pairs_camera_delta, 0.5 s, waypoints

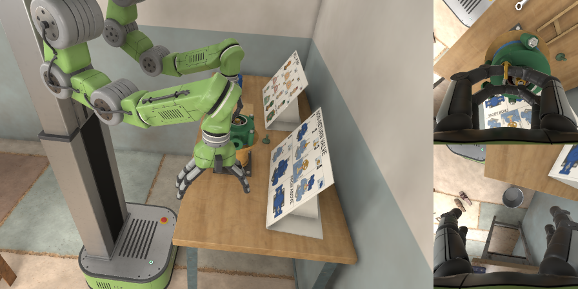R -10 107 716, -5 79 61, 98 -7 17, 126, tips 18 -82 142, 18 82 142, -18 82 142, -18 -82 142. L 44 -99 1104, 0 81 58, 68 -43 60, 1, tips 18 8 130, 18 -8 130, -18 -5 128, -18 5 129. Base. Camera 836, 5 -78 -62

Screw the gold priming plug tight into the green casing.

R: position x=+0 y=+0 z=+0 rotation rx=-0.1 ry=+0.0 rz=+0.0 thumb thumb_x=+0 thumb_y=-1 thumb_z=+0 index index_x=+0 index_y=+0 index_z=+0 middle middle_x=+0 middle_y=+0 middle_z=+0 ring ring_x=+0 ring_y=+0 ring_z=+0 | L: position x=-16 y=+2 z=-5 rotation rx=-3.0 ry=+46.3 rz=+36.9 grip=-1 thumb thumb_x=+0 thumb_y=-16 thumb_z=-13 index index_x=+0 index_y=+27 index_z=-20 middle middle_x=+0 middle_y=+23 middle_z=-18 ring ring_x=+0 ring_y=-24 ring_z=-19 | base forward=+0 left=+0 turn_left=+0.0
